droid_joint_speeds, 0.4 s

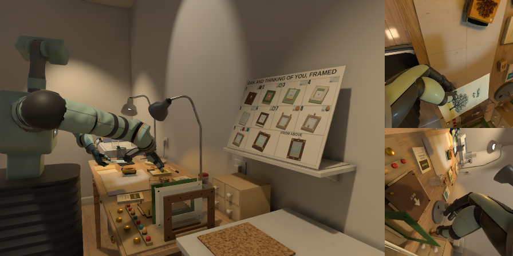R joints 31 92 -40 119 109 -29 -58, 459 -299 215, 55 -4 -83, 16 99 5, 23, tips 13 22 105, 18 57 105, 3 57 105. L joints 14 98 -60 138 -11 -12 -103, 322 247 143, 66 -75 -8, 5 -6 100, 0, tips 12 -34 104, 17 -43 105, 4 -42 105. Torso joints 270. Base. Camera 198 -1168 445, 41 91 -9, 91 -41 -1

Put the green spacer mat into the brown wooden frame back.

[-0.55, -0.32, 0.57, -0.37, 1.00, -0.42, -1.58, 0.71, 0.000, 0.000, 0.000, 0.000, 0.000, 0.000, 0.000, 0.000, 0.000, -0.03, 0.02, 0.04, 0.01, -0.02, 0.01, 0.03, 1.00, 0.000, 0.000, 0.000, 0.000, 0.000, 0.000, 0.000, 0.000, 0.000, -0.006, 0.000, 0.000, 0.000]
